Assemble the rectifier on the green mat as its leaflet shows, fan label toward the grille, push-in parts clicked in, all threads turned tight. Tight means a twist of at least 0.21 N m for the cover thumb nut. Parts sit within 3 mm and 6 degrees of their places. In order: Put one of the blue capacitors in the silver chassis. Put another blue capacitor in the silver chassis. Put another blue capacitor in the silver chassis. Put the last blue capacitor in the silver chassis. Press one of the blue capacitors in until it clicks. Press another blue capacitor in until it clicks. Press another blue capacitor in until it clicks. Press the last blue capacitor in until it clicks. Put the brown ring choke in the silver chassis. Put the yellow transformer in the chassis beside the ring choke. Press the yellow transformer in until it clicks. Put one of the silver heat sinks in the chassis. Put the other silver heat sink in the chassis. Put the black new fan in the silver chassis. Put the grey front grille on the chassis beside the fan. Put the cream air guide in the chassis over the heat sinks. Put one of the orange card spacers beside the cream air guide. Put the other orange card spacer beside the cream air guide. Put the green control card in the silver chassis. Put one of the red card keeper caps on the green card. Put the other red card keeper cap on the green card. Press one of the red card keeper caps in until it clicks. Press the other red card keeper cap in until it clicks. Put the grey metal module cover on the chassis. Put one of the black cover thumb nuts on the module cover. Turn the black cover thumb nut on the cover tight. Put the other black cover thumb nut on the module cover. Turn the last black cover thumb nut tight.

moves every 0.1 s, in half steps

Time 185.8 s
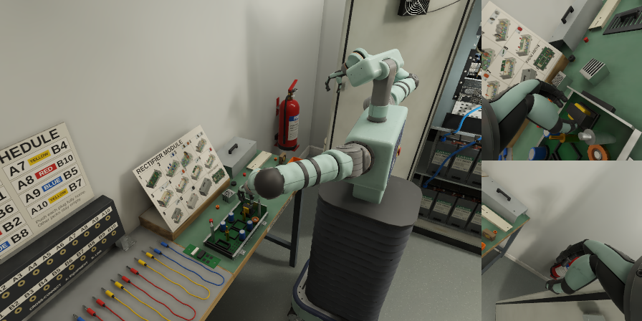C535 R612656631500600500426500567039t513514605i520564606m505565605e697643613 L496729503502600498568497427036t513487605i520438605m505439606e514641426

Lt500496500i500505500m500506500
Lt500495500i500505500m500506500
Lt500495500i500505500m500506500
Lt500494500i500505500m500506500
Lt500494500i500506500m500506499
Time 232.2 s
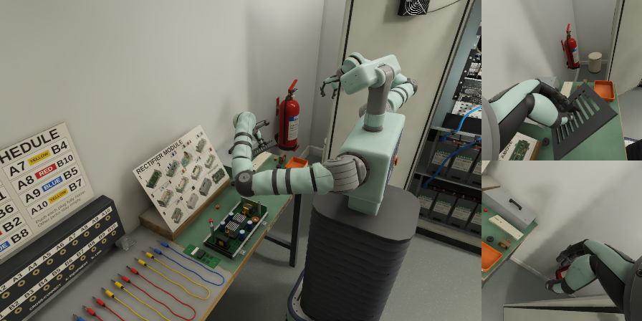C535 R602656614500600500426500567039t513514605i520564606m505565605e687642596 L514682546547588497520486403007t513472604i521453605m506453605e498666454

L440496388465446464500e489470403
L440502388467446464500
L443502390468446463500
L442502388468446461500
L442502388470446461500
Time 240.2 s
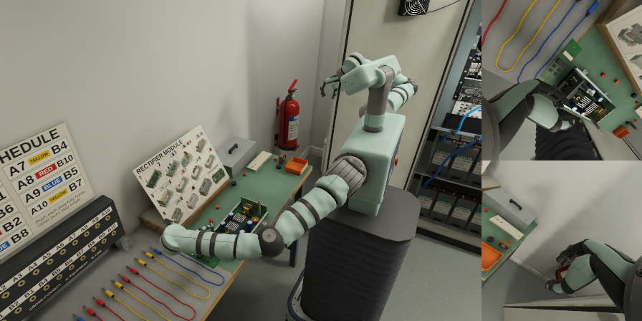C535 R602656614500600500426500567039t513514605i520564606m505565605e687642596 L462708442554514583504401514025t513479604i521442605m506442605e513674400

L501498502
L501498502
L501498502
hold
hold
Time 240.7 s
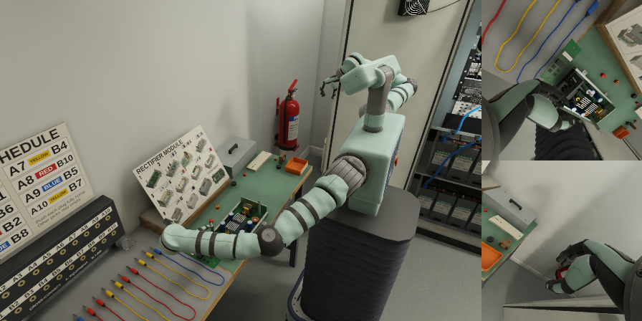C535 R602656614500600500426500567039t513514605i520564606m505565605e687642596 L461709443554514583504401514025t513479604i521442605m506442605e513674401

B500499500
B500490499
B500476498
B499463497
L513488515 B499458497
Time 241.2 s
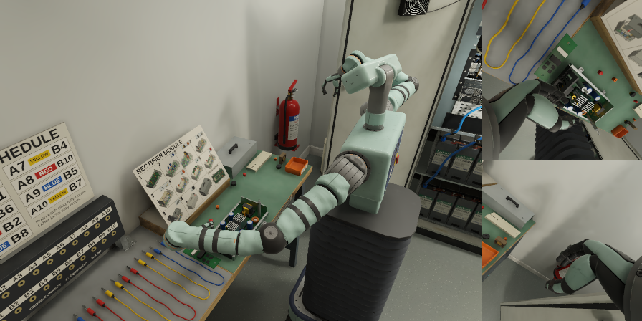C535 R606655620501600501426500567039t513514605i520564606m505565605e693642603 L465710450555513583504401513025t513479604i521442605m506442605e518674409

B500463498
B500477499
hold
hold
hold
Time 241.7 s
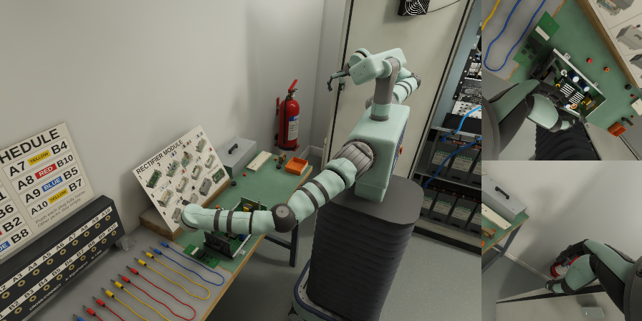C535 R614656631500600500426500568039t513514605i520564606m505565605e698641612 L472709462555514582505401514025t513479604i521442605m506442605e523674419

hold
hold
hold
hold
hold
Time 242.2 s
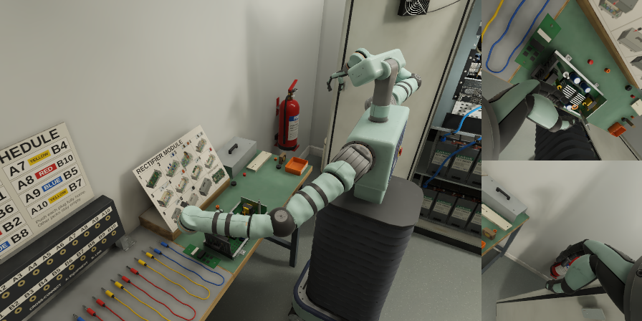C535 R614656632500600500426500568039t513514605i520564606m505565605e699642611 L472708462555514582505401514025t513479604i521442605m506442605e523674418

hold
hold
L508492519499504502500t500506500i499494500m500494500
L518486549495508506500t500511500i499489500m500488500
L528494581491512511500t500516500i500484500m500484500
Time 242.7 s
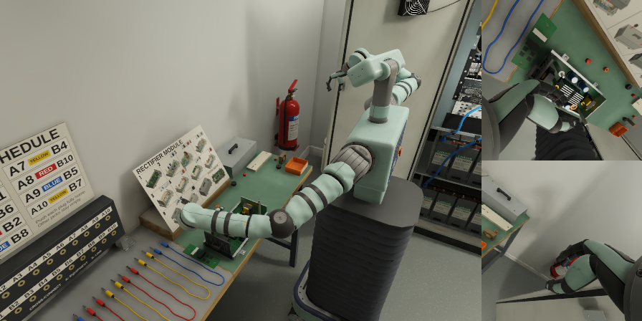C535 R613656630500600500426500568039t513514605i520564606m505565605e699642612 L473708466557516580507401515035t513484604i520437605m506437605e523674418

L533506605489518518500t500517500i500484500m500484500
L535514613486524523500e490530536
L535514615484526525500e484532551
L535514615486528529500e479526558
L535514615486532531500e478524569
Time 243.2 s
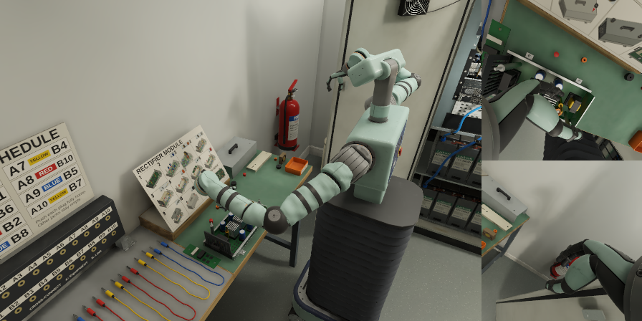C535 R613656631500600500426500568039t513514605i520564606m505565605e699642612 L482713496567540562532408524068t513501604i520421605m506421605e520681429

L538514616489534532500e481524576
L538514616490534536500e484522582
L538514616493536540500e490524588
L538514616495536541500e496526593
L540514615497536540500e505526594
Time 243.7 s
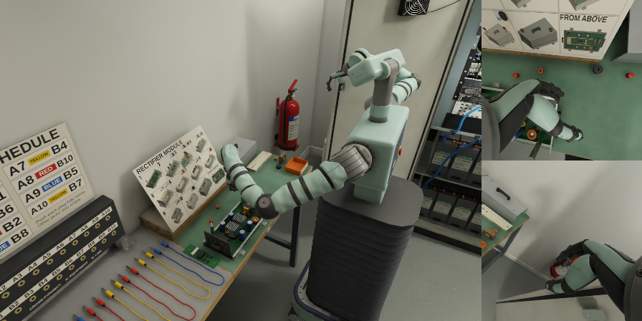C535 R614656631500600500426500568039t513514605i520564606m505565605e699642612 L492719528565569533568428515068t513501604i520421605m506421605e516687452

L539516614500538542500e513526594
L539516614504538543500e520524590
L541518611505536540500e525522586
L541518611509534539500
L540518609511534536500
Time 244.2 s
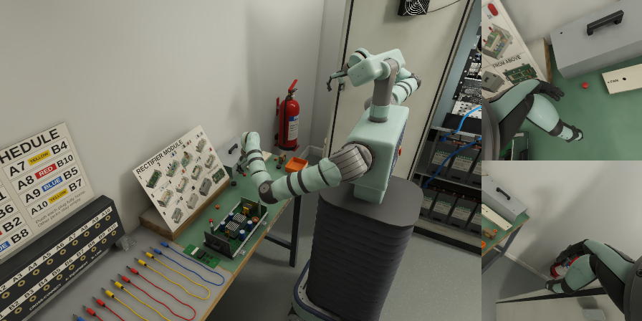C535 R614656631500600500426500568039t513514605i520564606m505565605e699642612 L502725560542589516590460485068t513501604i520421605m506421605e521693477

L540518609512532534500
L538520608515530531500
L538522608517530528500
L537522604516526525500
L531520593514520519500
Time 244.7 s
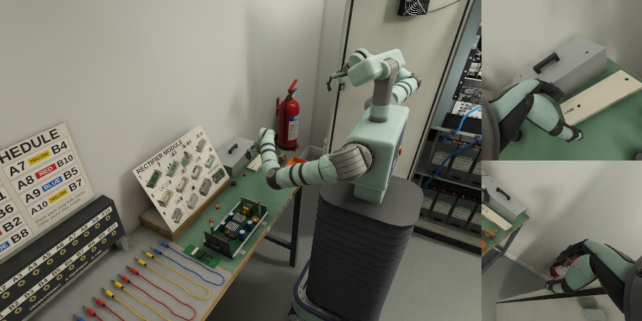C535 R614656631500600500426500568039t513514605i520564606m505565605e699642612 L511730591520596518589490455068t513501604i520421605m506421605e529692497

L527518580511516516500
L519520557509510510500
L510520533506504505500
L503512512502502501500
L500504500
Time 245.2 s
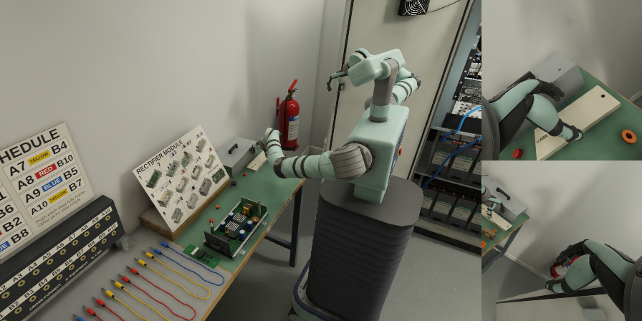C535 R614656631500600500426500568039t513514605i520564606m505565605e699642612 L516735606514597521585500447068t513501604i520421605m506421605e536689509

hold
hold
hold
hold
L500496494
hold
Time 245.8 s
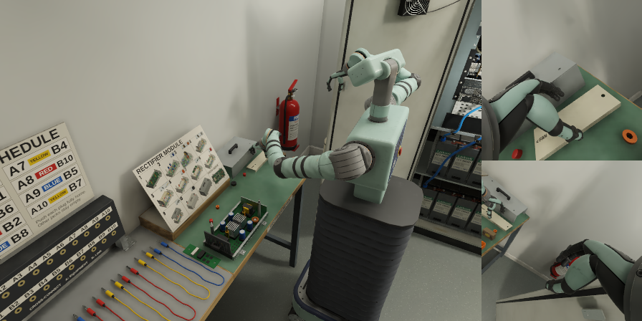C535 R614656631500600500426500568039t513514605i520564606m505565605e699642612 L516736605514597522585500447068t513501604i520421605m506421605e536689508

L500496494
hold
hold
hold
L505518503
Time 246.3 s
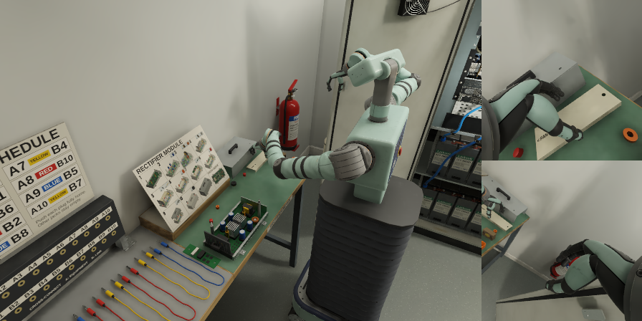C535 R614656631500600500426500568039t513514605i520564606m505565605e699642612 L516736605514597522585500447068t513501604i520421605m506421605e536689508

L509540508
L507542508e520496519
L506532507e513492517
L502516501e507494510
Le503496503
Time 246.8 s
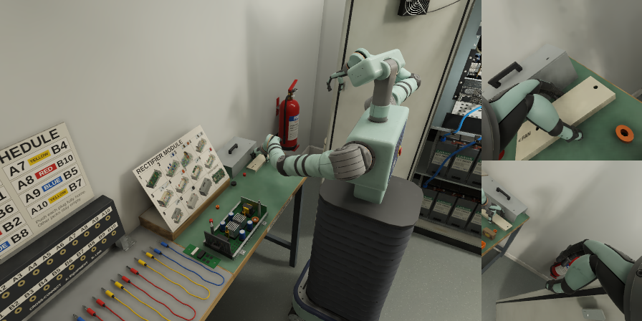C535 R614656631500600500426500568039t513514605i520564606m505565605e699642612 L517745607514597522585500447068t513501604i520421605m506421605e540689512

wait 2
Lt500497500i500504500m500503500
Lt500494500i500506500m500505500
Li500506500
Lt500494500i500506500m499505500
Lt500495500i500506500m499505500
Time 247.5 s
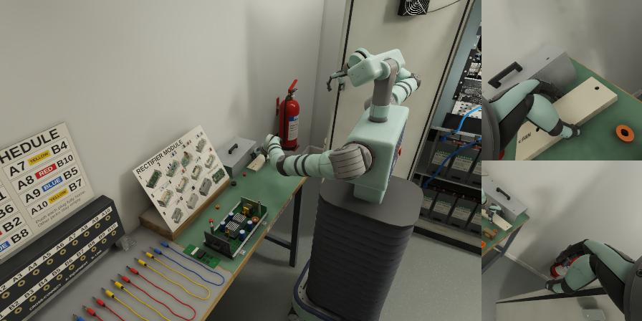C535 R614656631500600500426500568039t513514605i520564606m505565605e699642612 L517745607514597522585500447057t513496604i520427605m506425605e540688512

Lt500499500i500501500m500505500
Lm500505500
Lt500498500i500502500m500501500
Lt501491500i500505500m500502500
Lt501484499i499508500m500505499
Lt501481499i499509500m500508499
Li499510500
Lt501482499i499511500m499509500
Lm499509499
hold
Lt502482499
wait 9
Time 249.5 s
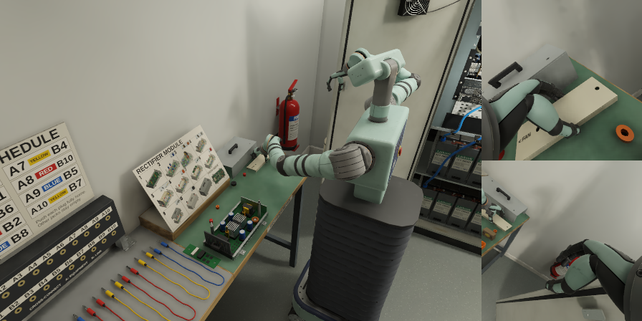C535 R614656631500600500426500568039t513514605i520564606m505565605e699642612 L517745607514597522585500447054t513494605i520428605m505428605e540688512

L499468490
L496436478
L490412459
L487400439e443496440
L480408416e443500425
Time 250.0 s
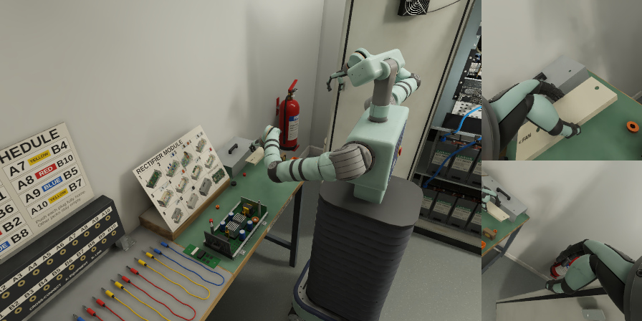C535 R614656631500600500426500568039t513514605i520564606m505565605e699642612 L515728599514597522585500447054t513495605i520428605m505428605e530689502

L474426397500500500500e447506411
L470456384e454512399
L468480376e464514390
L467490374e473512385
L467496372e482504380
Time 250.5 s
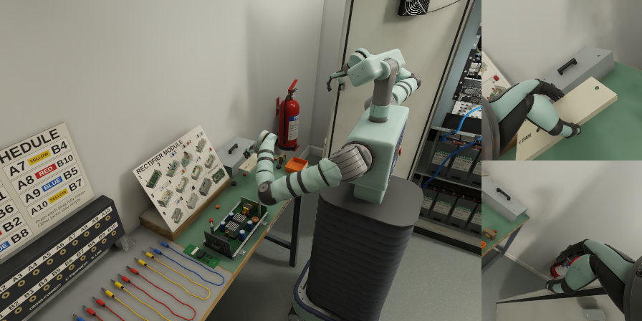C535 R614656631500600500426500568039t513514605i520564606m505565605e699642612 L506717565513596523585501447054t513495605i520428605m505428605e519692473

L467500372499498498500e489498378
L467498374
L467500372
L467498372
L467498372
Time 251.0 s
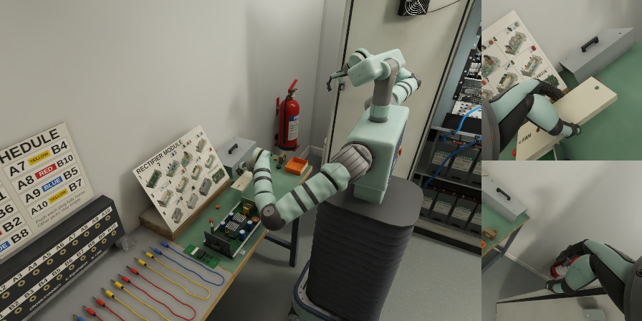C535 R614656631500600500426500568039t513514605i520564606m505565605e699642612 L498717531514596523585501448054t513495605i520428605m505428605e520689438

L467500372
L467500372
L467498374
L468500376
L469504378
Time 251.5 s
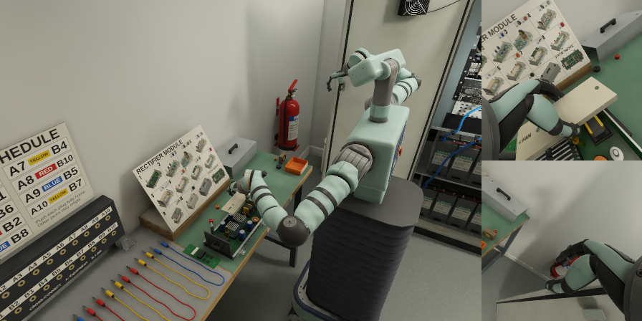C535 R614656631500600500426500568039t513514605i520564606m505565605e699642612 L489718496514596523585500448054t513495605i520428605m505428605e531673408

L472510389
L477516407
L483524434
L489526462
L495516483
